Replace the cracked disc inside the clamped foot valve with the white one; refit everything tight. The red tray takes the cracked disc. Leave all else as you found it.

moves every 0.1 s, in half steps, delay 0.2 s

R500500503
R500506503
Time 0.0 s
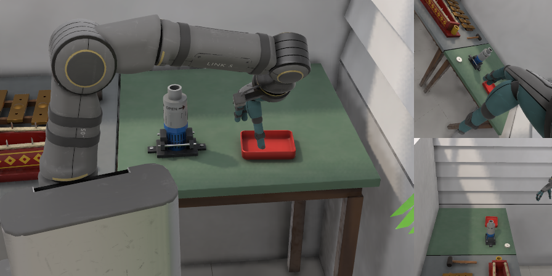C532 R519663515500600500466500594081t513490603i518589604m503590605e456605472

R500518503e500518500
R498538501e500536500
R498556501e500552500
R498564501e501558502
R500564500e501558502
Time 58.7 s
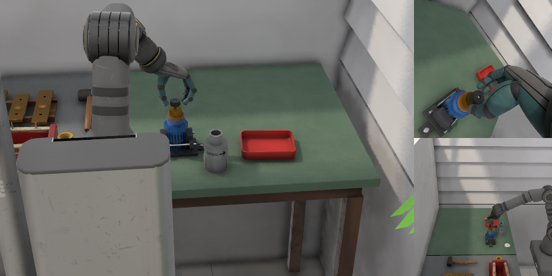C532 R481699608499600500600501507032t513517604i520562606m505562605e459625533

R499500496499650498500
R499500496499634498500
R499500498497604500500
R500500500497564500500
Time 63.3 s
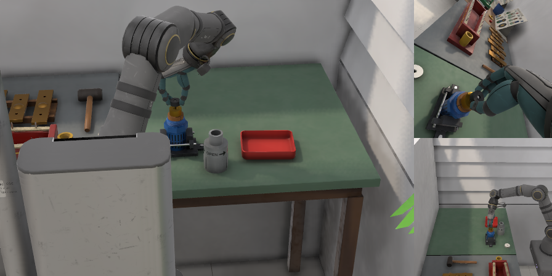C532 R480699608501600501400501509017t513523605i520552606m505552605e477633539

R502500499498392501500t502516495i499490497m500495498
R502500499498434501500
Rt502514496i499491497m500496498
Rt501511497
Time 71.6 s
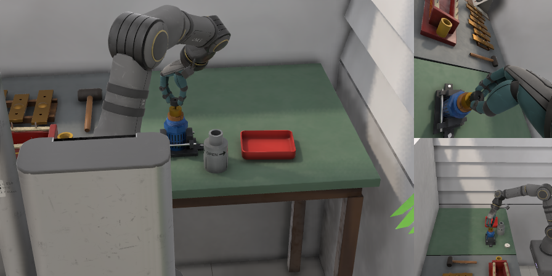C532 R480698608502600500409502542017t513523604i520553605m505553605e474629534

R500494500498362501500
R500494500498388501500
R501496502498428501500
hold
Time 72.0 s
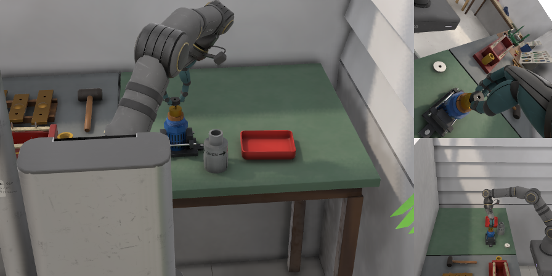C532 R480698608500600500410501456017t512524605i519553605m505553605e479641548

Rt500512497i500495499m500494498
Rt500511497i500496499
hold
hold
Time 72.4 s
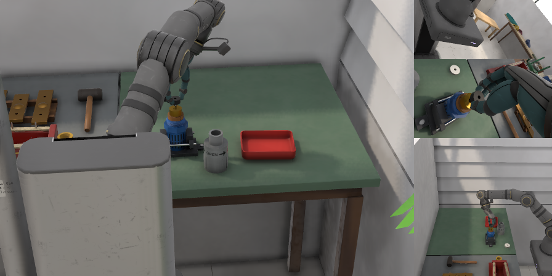C532 R480697608500600500419500442017t512523605i520553605m505554605e479644551

R501486502500518500500
R504468502500542500500
R518464516500576500500
R541476534500606500500
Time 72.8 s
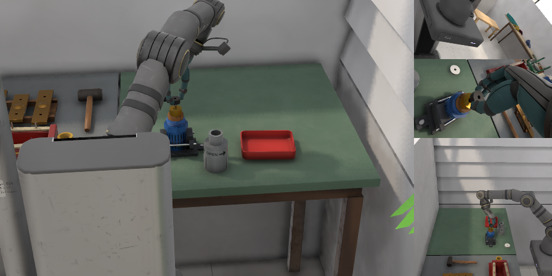C532 R480697608500600500416500445017t512523605i520553605m505554606e479643550

R566512557500628500500
R588548575500640500500
R601578585500644500500t501513496i499495498m500493497
R604598588501646502500t501515496i499494498m500492497
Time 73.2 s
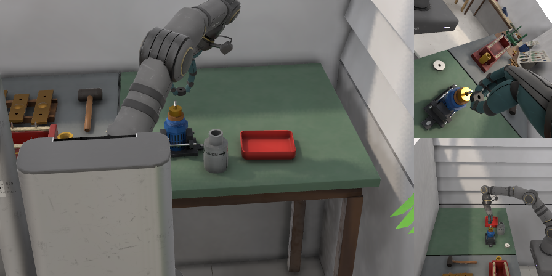C532 R488695615501600500400501508017t512523605i520553605m505554606e482641546

R600612583503646500500t501516495i499493498
R594622578502644499500
R578624563502636499500
R557618546502620499500
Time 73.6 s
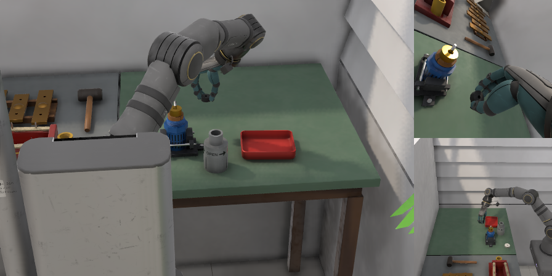C532 R504712629499600499436500576017t512524605i520553605m505554606e485643547

R536594527502588499500
R517570512500552497500
R507542505500524497500
Rt501512496i498495498m500493497
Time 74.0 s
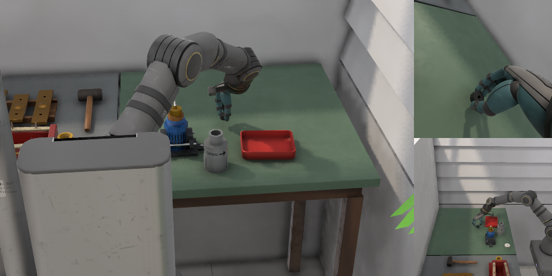C532 R511727634499600499482500598017t512524605i520553605m505554606e484645550

Rt501510497
hold
Rt501511497i499496499m500494498
Rt501512497
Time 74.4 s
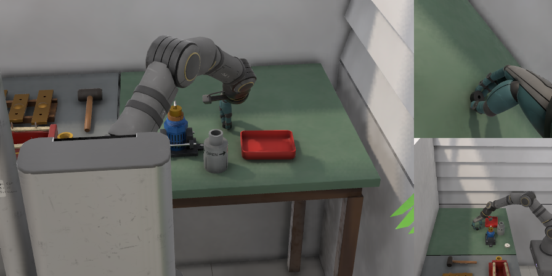C532 R512731635500600500489500599017t512523604i519553605m505553605e483646550

Rt501508499i500497500m500496499
R500500500500502500500t500502500i500499500m500499500
R500500500500504500500t500499500i500500499m500501500
R500500500500506500500t500499499i500501499
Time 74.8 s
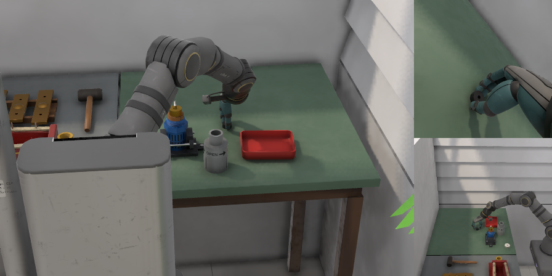C532 R512731635500600500489500599018t513523605i520553605m505554606e483646550

R500492500500508500500t500498500i500502500m500502500
R500474500500510500500t500498499i500503500m500503499
R495446497500512500500t500493500i500507501m500508500
R483412486500516500500t500489500i500513500m500513500
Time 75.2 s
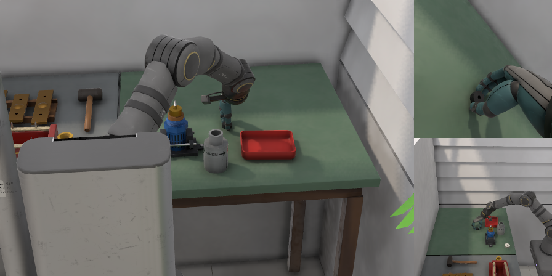C532 R512730635500600500493500600023t512520605i520555605m505556605e482645550

R466388471500520500500t500488500i500514500m500514500
R442378452500524500500
R424382436500524500500
R409394422500524500500
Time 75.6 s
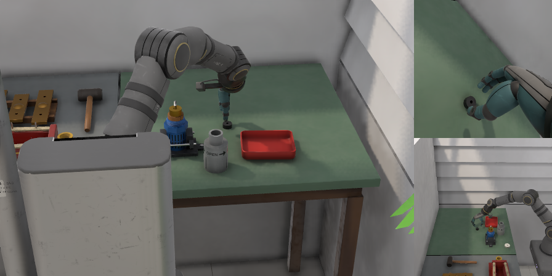C532 R508715631500600500503500600048t512509604i520570605m505570605e474635544

R400408414500524500500
R396422409500524500500
R399440412498524501500
R416460427498520501500
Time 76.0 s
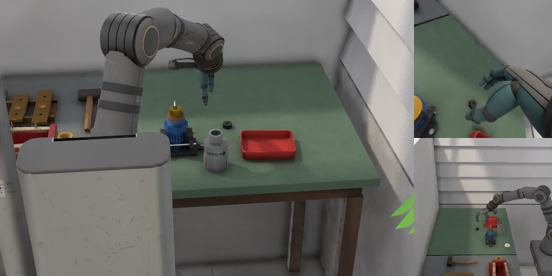C532 R495700620500600500514500599052t512507604i520571605m505572605e461623526

R438480447498516501500
R466492471
hold
hold
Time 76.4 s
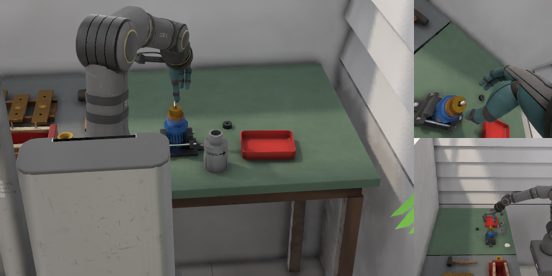C532 R482694609500600500525500597052t512507604i520571605m505572605e458619512

hold
hold
R498526501t501503500i500498500m500499500
R498550501500502500500t501506500i500494500m500495500
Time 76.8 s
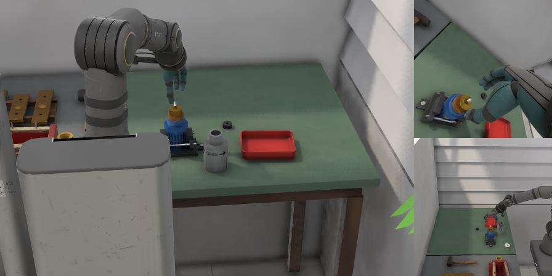C532 R481694608500600500526500597052t512507604i520571605m505572605e458619511

R498566501t500506500
R500562500t500505500i500495500m500495500
R500542500t500504500i500496500m500495500
Rt500501500i500499500m500499500
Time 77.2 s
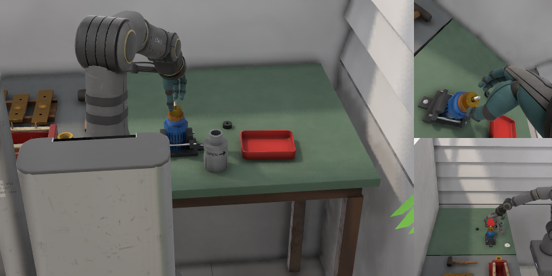C532 R480702608500600500527500596041t513513604i520565605m505567605e458620515

R500508500t500506499i500497500m500497499
Rt500499500i501500500m500499500
Rt500505500i500497500m500496500
Rt500499500i500500501m500499500
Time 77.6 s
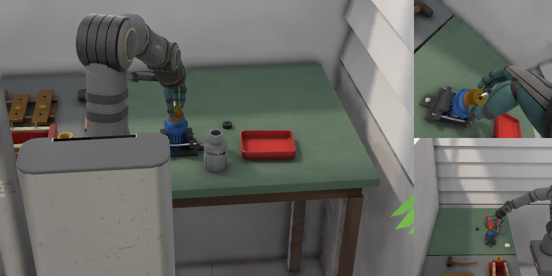C532 R480705608500600500527500596034t513517604i520563605m505564605e458620516

Rt500504500i500496500m500495500
Rt500504500i500495500
Ri500494499m500496500
Rt500503500i500495500m500496500
Rt500498500i500499500m500496500
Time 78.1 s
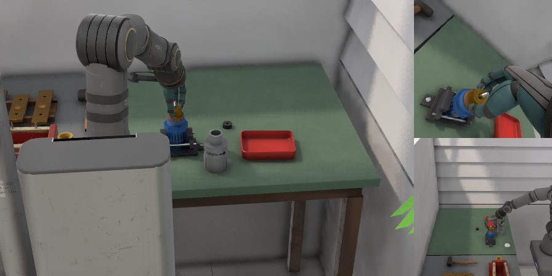C532 R480705608500600500527500596026t513520604i520558605m505559605e458620516

Rt499500500m501500500
Rt500507499i499497499m500498499
Rt501514497i499494498m500495498
Rt502518495i499492498m499492497
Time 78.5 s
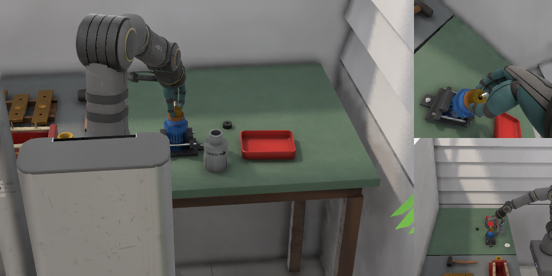C532 R480705608500600500527500596025t513520604i520557605m506558605e458620516

Rt501516496i499492498
R501488502500498500500i499491498m500491497
R501468502500496500500t501515496
R501442502500492500500
